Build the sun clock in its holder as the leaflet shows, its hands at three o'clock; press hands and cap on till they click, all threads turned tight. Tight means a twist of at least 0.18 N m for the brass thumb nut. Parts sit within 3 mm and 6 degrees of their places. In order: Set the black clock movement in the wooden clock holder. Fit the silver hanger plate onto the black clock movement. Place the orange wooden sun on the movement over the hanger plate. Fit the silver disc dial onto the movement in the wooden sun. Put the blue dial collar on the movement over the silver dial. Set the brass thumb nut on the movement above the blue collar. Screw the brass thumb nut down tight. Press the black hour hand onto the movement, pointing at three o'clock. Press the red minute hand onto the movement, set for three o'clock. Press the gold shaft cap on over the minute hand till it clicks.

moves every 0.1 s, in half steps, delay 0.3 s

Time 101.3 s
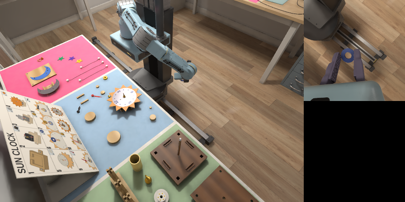C552 R543724476506584554599500490030e478624453

R476396467500536500500e432422512
R472398464500536500500e432422519
R469400461502534499500e434426524
R465402456502534499500e434430529
R460408454500536500500e433434531
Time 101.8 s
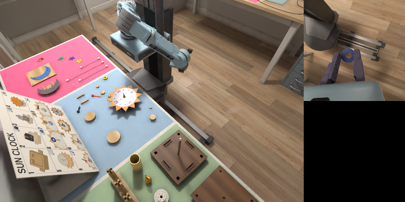C552 R537692467525584548589499454030e460601456

R454412450500536500500
R447418444500536500500
R446426440500534500500
R437432435500534500500
R433442434502534499500e444472533
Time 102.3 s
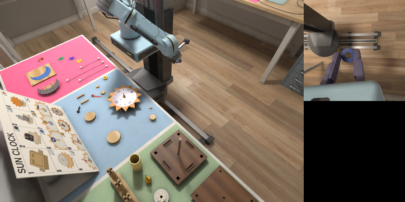C552 R526668454539584538569500428030e443583465

R426450429500536500500e446478531
R426460429500534500500e453484528
R423468426500534500500e457488522
R418478425500536500500e460494518
R415486424500536500500e463500515
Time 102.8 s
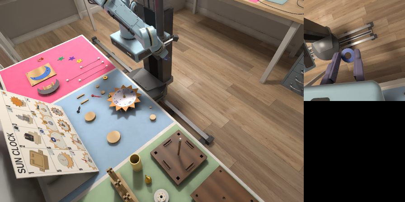C552 R509653437549584524545500411030e428575474

R415494424500536500500e467506509
R415502424500534500500e471510503
R414508425498534501500e471516499
R414516425498536501500e473522496
R414522427500536500500e477526490
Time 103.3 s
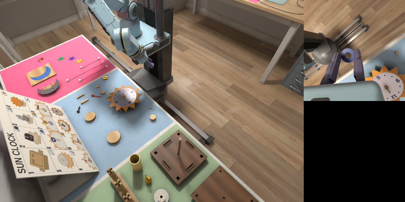C552 R487648417554584508513500401030e419576477

R420528431500534500500e480530487
R424532436498534501500e481532486
R434536445498530501500
R447536454500524500500
R472524473500514500500
